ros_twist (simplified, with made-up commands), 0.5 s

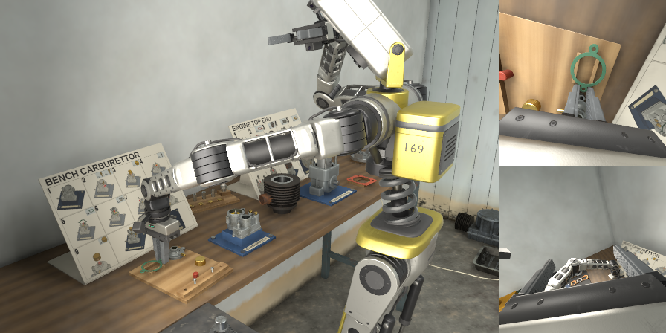R 294 82 1421, 27 96 -7, 95 -27 -15, 110. L 491 403 846, 0 0 -100, 100 0 0, 14. Base. Camera -371 1106 1482, 58 -75 -33, -79 -61 -2

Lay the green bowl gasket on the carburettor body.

right_twist: {linear: {x: 0.000, y: 0.000, z: 0.000}, angular: {x: 0.00, y: 0.00, z: 0.00}}
right_gripper: {position: 0.110}
left_twist: {linear: {x: -0.005, y: -0.021, z: 0.112}, angular: {x: 0.00, y: 0.00, z: -0.03}}
left_gripper: {position: 0.013}
cmd_vel: {linear: {x: 0.000, y: 0.000}, angular: {z: 0.000}}
